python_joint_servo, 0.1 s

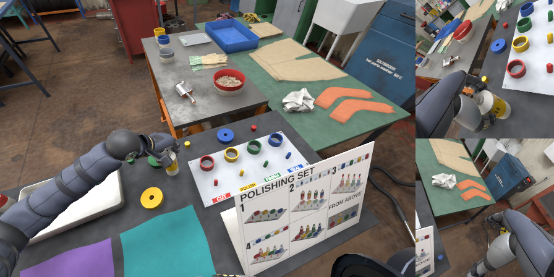R joints 109 114 -69 122 -102 99 -143, 290 -559 1262, 0 0 -100, 79 -61 0, 96, tips 15 -12 123, 21 106 124, 4 106 125, -13 107 122, -28 104 102. L joints 34 37 -50 120 35 -75 28, 474 91 972, 0 0 -100, -84 54 0, 38, tips 15 -19 124, 24 -72 125, 7 -72 125, -10 -42 56, -22 -41 51. Torso joints 798. Base. Head -6 51. Camera 126 -8 1503, 62 -6 -78, -10 -99 0
right.servo_j([1.911, 1.996, -1.200, 2.121, -1.781, 1.736, -2.496])
right.gripper.move(0.096)
right.move_thumb(0.015, -0.012, 0.123)
right.move_index(0.021, 0.106, 0.124)
right.move_middle(0.004, 0.106, 0.125)
right.move_ring(-0.013, 0.107, 0.122)
right.move_little(-0.028, 0.104, 0.102)
left.servo_j([0.599, 0.649, -0.867, 2.093, 0.618, -1.312, 0.482])
left.gripper.move(0.038)
left.move_thumb(0.015, -0.019, 0.124)
left.move_index(0.024, -0.072, 0.125)
left.move_middle(0.007, -0.072, 0.125)
left.move_ring(-0.010, -0.042, 0.056)
left.move_little(-0.022, -0.041, 0.051)
torso.move(0.798)
base.move(0.000, 0.000, 0.000)
head.move(-0.100, 0.898)

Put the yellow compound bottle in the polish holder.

right.servo_j([1.911, 1.997, -1.200, 2.121, -1.781, 1.735, -2.496])
left.servo_j([0.667, 0.607, -0.858, 2.107, 0.655, -1.405, 0.496])
left.gripper.move(0.023)
left.move_thumb(0.017, -0.040, 0.120)
left.move_index(0.023, -0.061, 0.123)
left.move_middle(0.006, -0.061, 0.122)
left.move_little(-0.021, -0.041, 0.051)
base.move(0.000, 0.000, -0.001)
